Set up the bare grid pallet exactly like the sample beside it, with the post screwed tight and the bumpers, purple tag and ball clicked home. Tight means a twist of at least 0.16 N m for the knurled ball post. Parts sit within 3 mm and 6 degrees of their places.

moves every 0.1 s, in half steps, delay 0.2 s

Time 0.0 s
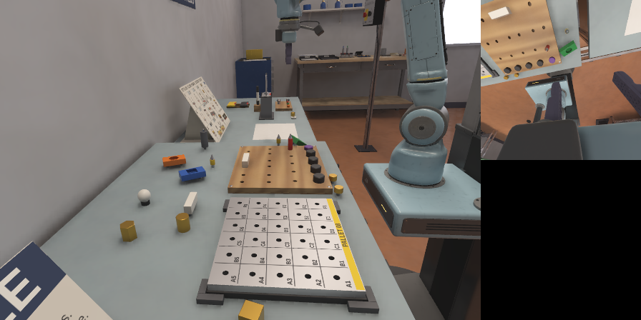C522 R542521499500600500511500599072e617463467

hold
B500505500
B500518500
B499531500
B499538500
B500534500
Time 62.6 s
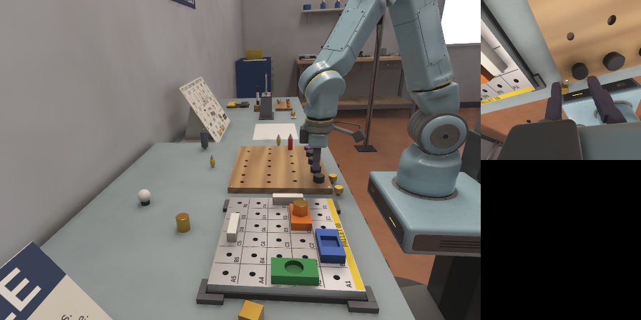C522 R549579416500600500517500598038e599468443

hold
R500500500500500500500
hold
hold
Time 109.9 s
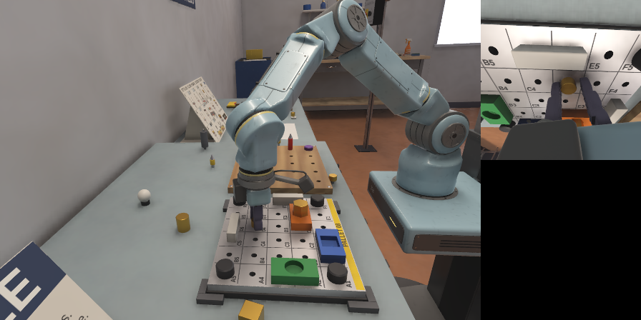C522 R509588369500600500484500599027e558498423

R502480498
R503464504
R513450526500504500500e523470528
R524448555500508500511
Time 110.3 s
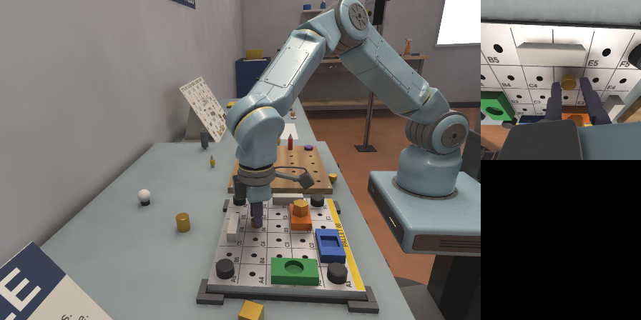C522 R509585369501600500484500599027e558497423

R538466587500512500500
R548488607500516500500
R552500619500516500500
R552500621500516498500
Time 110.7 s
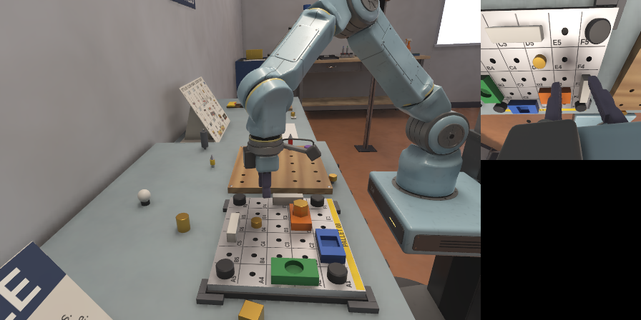C522 R516576383500600500491500600038e566488432

R552500619500518498500
R552500621502518500500e563462554
R554500620502516500500
R552502619500516500500
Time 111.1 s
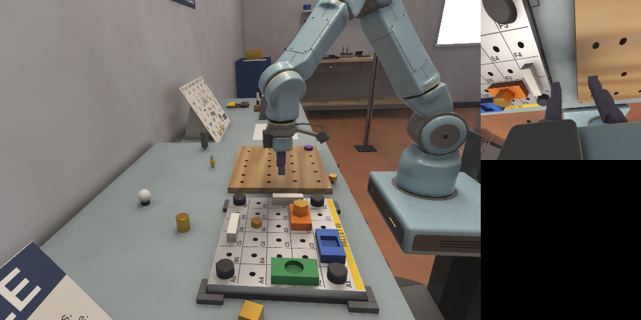C522 R527576410500600499504501600038e580477445

R552500621500518500500
R552500619502518500500
R552500619502516500500
R552500619500516498500
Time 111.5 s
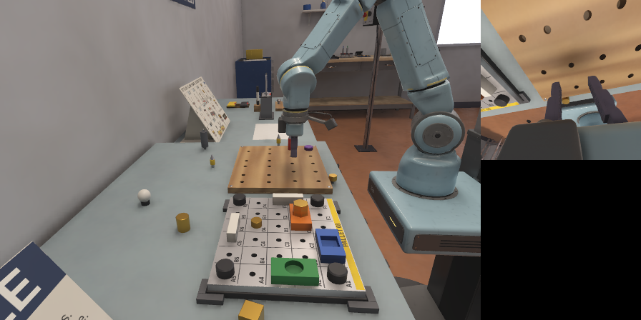C522 R539576437500600500518500598038e595470454

R552500621500518498500
R550504617500516500500
R545520602502514500500
R535536583502512500500e502510544
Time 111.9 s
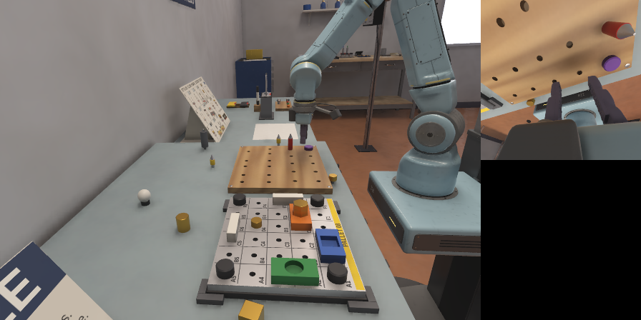C522 R550577463500600499530501595038e606467459

R521538547e493514538
R509528519500502500500e487510521
R500514502e491504508
hold
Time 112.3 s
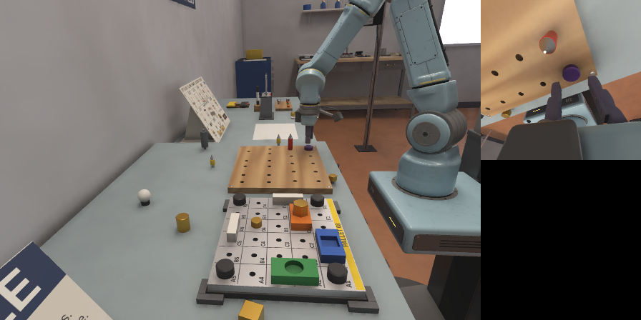C522 R556583478500600499537500593038e608468467

hold
hold
hold
R500510500
R500520500
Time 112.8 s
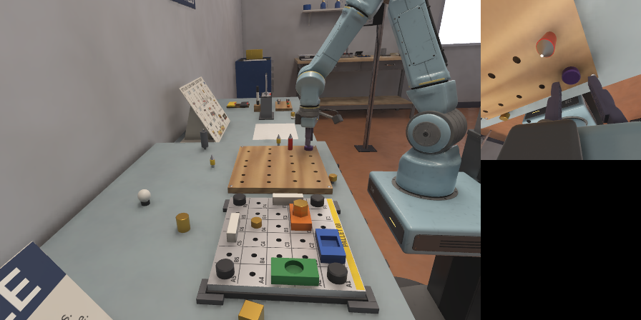C522 R556584478500600500537500593038e607469468

R500522500
R500518500
R500512502
R501508504
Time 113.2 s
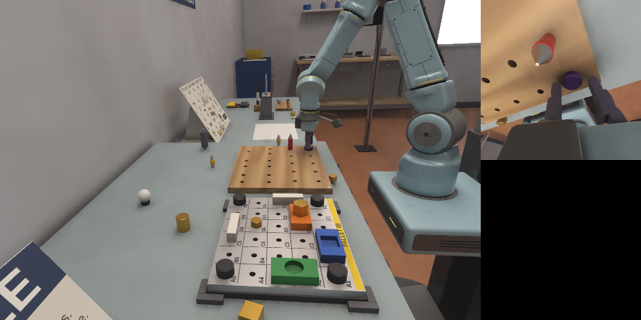C522 R556588478500600500537500593038e604470470

R501504504
hold
hold
R500500500500500500483
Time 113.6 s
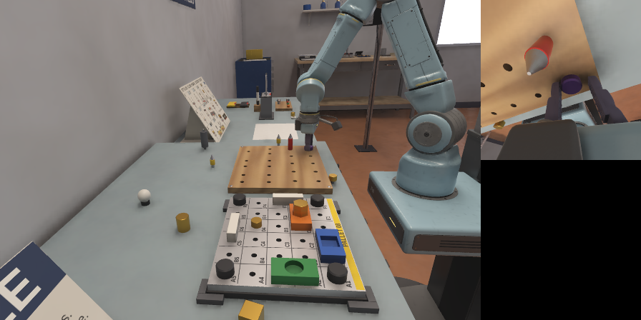C522 R557590479500600500537500593038e603471471

hold
hold
hold
hold
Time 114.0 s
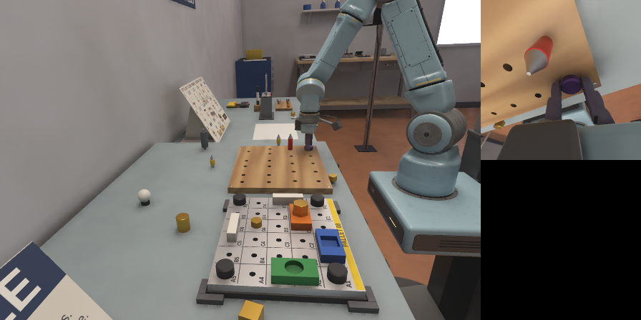C522 R557590479500600500537500593029e603471471

hold
R500500500500500500490
hold
hold
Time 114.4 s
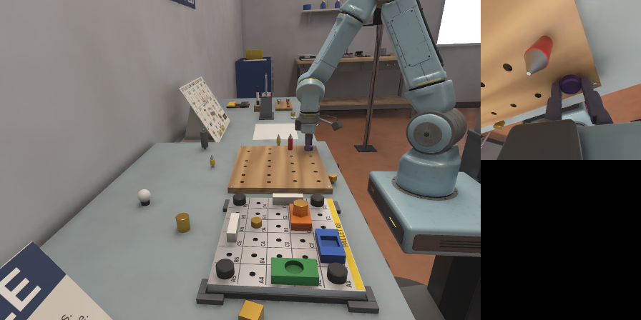C522 R557590479500600500537500593028e603471471

hold
hold
R500482500
R499462494
R489442475500494500500
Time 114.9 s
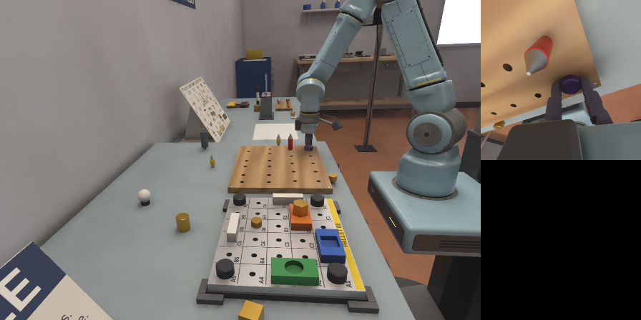C522 R557589479500600500537500593028e603471471

R477434453500484500500
R462446424500472500500
R451468399500464500500
R443488388500462500500
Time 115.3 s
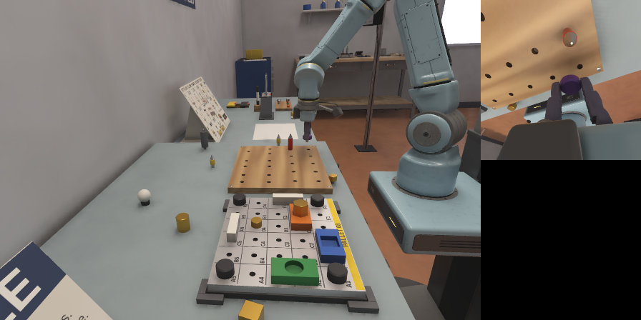C522 R553576471500600500529500596028e609467463

R445498386500462500500
R443500386500460500500
R443500390498462500500e438522495
R443500390498462500500e434526494
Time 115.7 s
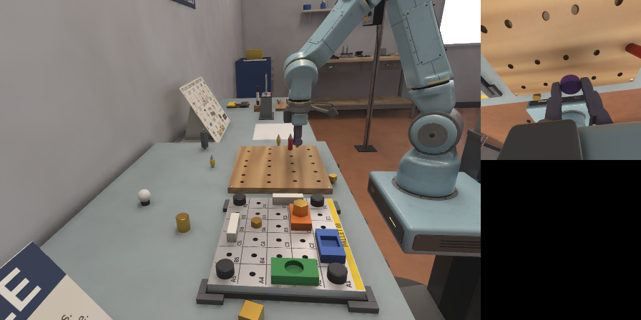C522 R541574447500600501500499600028e603468458

R443500390500462500500e430530484
R445500388500460500500
R445500390498460500500
R444502392498462500500
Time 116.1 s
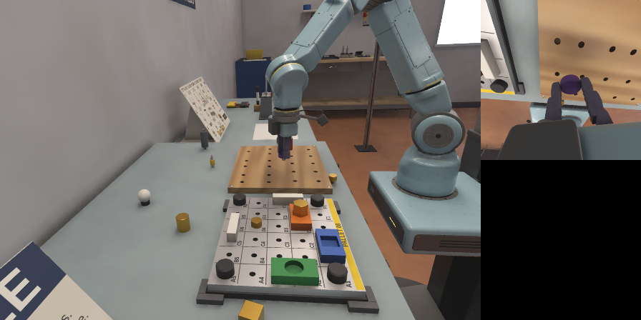C522 R529574422500600500470500595028e589473455

R444506392500462502500
R453522411500468502500
R465536431500476500500
R479536461498488500500
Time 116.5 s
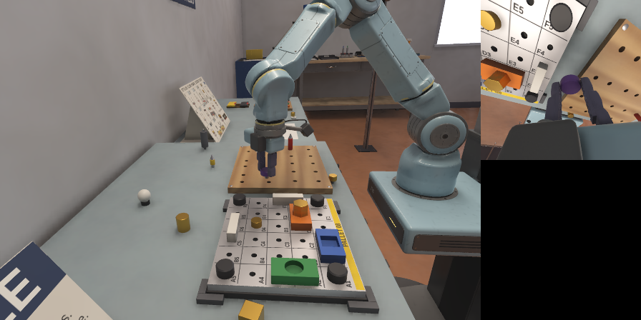C522 R517575398500600500444500583028e573482447

R492526487498496500500
R500510500
hold
R500500500
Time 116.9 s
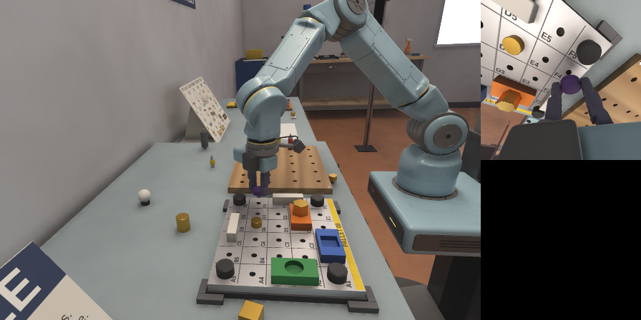C522 R513582391500600500437500577028e564489441

hold
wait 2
R500508500
R498514500
R498514500502500500500
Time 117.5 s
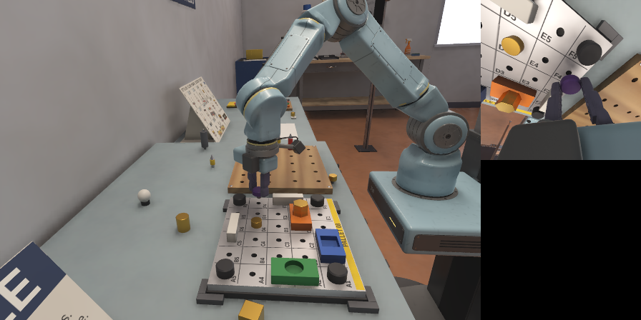C522 R513582391500600500437500578028e564489441

R500510500
R500510500
R500510500
R500510500
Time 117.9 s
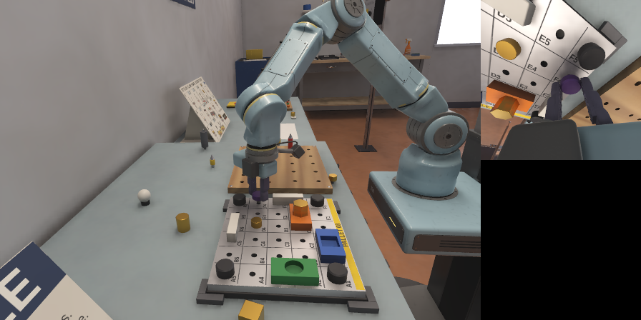C522 R513585391500600500437500578028e562491441

R500512500
R500514502
R500508502
R500504502
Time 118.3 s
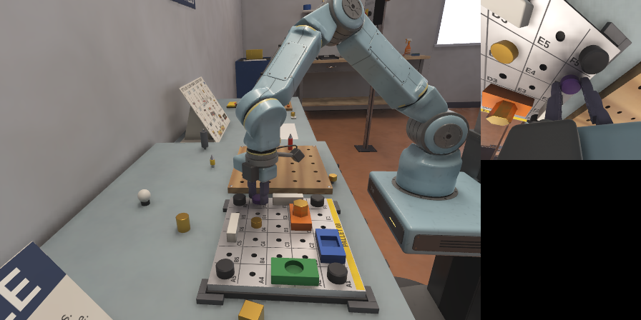C522 R513587391500600500437500578028e562492440

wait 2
R500508500
R500514500
R500518500
R500524502
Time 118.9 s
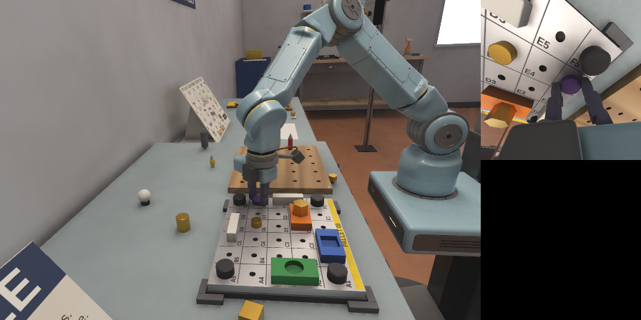C522 R513588391500600501437500578028e561492440

hold
R500522502
R500516502e491510508
R500508502
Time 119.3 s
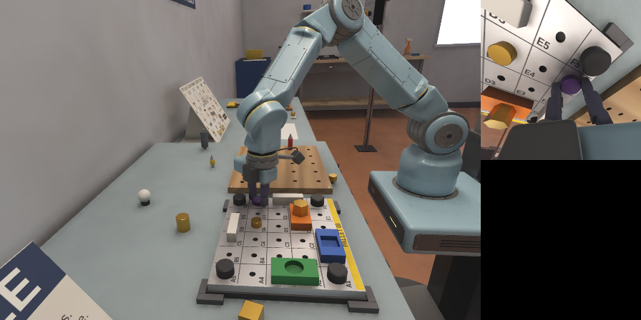C522 R513588391499600501437499578028e561492440

R500500502
R500494502
hold
hold
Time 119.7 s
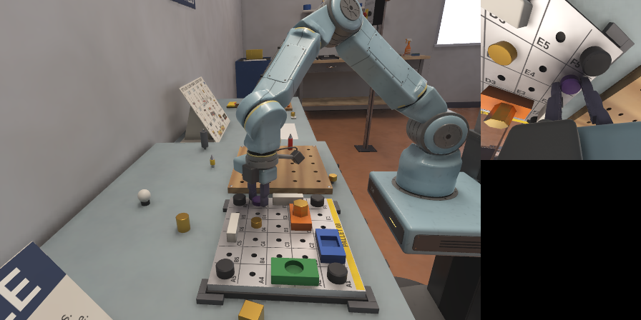C522 R513588391500600500437500578028e561492441

R500496500
R500498500500500500510
R500500500500500500507
hold
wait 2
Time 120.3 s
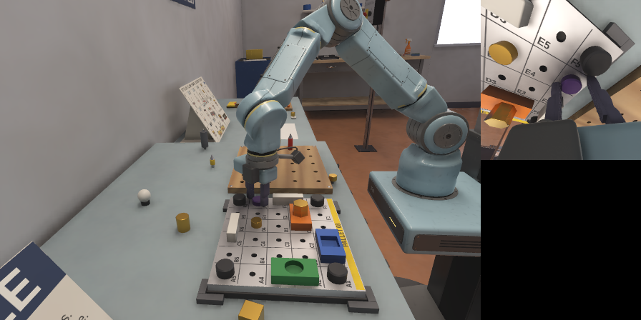C522 R513588391500600500437500578035e561492441

hold
R500498500
R502494500
R502480500
R507464503500502500500
R530456517500512498500
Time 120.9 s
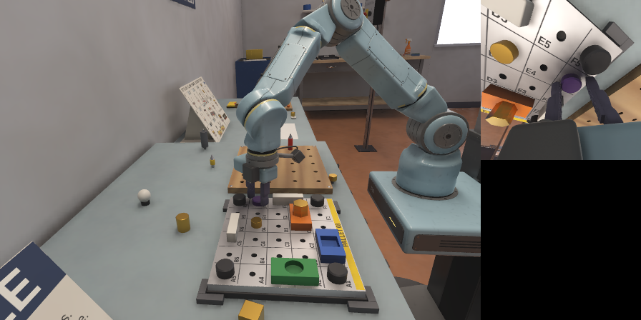C522 R513587391500600500437500578035e561492441

R557456534501526496495
R580472550501536494500
R599492561501544492500
R606500568501548492500
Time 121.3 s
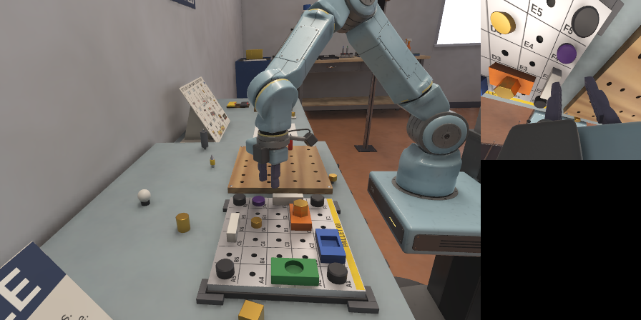C522 R522578396502600500448501585030e569485443

R608500570502550489500
R608502570502550489500e584458517
R604506569503546491500e579464512
R592522560504540491500e558476504
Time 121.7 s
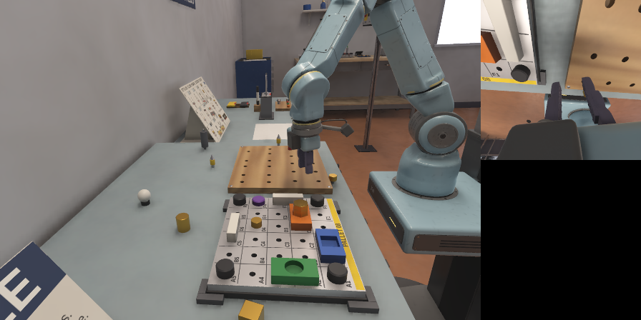C522 R545577411508600499482502598030e587473448

R574536548505534493500e527490501
R540536527501518496500
R516526511500506498500
R502514502
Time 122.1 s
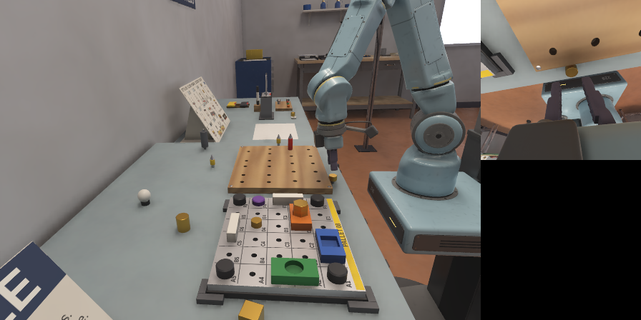C522 R563583423513599499510500599030e600467449

hold
hold
R500500500
hold
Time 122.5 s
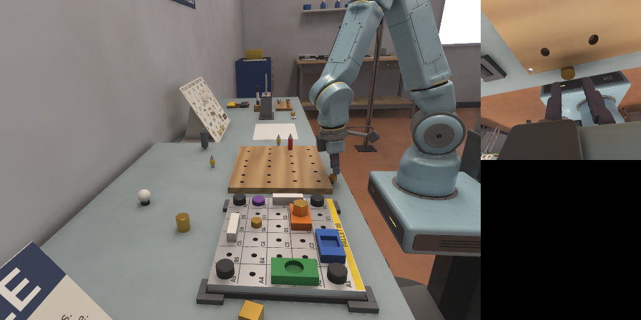C522 R564585423514599498511500599030e598468450

hold
R500510500
R500520500
R498522500
R498518502
R501512504
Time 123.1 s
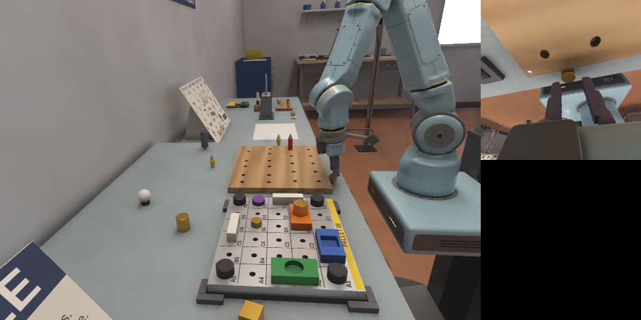C522 R564587423514599498511500599030e595469450

R501506506
R501504504
hold
hold
